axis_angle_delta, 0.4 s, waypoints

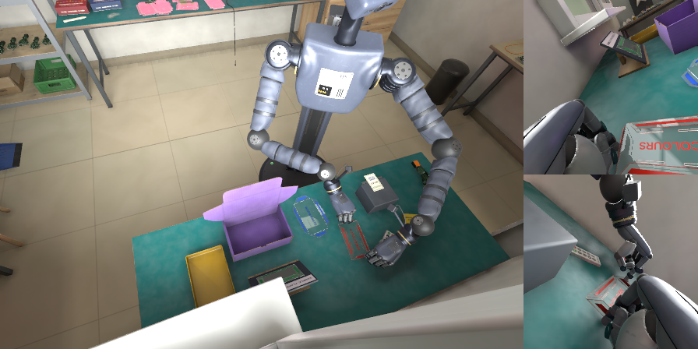R 507 162 791, 25 26 -93, 71 61 36, 0, tips 21 44 80, 17 49 125, 6 44 74, -10 41 66, -22 39 60. L 649 242 801, 11 -29 -95, -76 60 -27, 0, tips 22 -44 80, 17 -48 125, 6 -44 74, -10 -40 66, -22 -39 60. Base. Camera 1010 -158 1784, -54 -5 -84, -18 98 6

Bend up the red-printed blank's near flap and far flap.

right position: 0.2 0.0 -1.3; rotation: -0.78 0.57 -0.26 1.1; thumb: 0.0 0.0 0.0; index: -0.2 0.9 0.2; middle: 0.0 0.0 0.0; ring: 0.0 0.0 0.0; little: 0.0 0.0 -0.1
left position: 0.3 0.3 -1.4; rotation: -0.78 -0.60 0.18 4.5; thumb: 0.0 0.0 0.0; index: 0.0 0.0 0.0; middle: 0.0 0.0 0.0; ring: 0.0 0.0 0.0; little: 0.0 0.0 -0.1
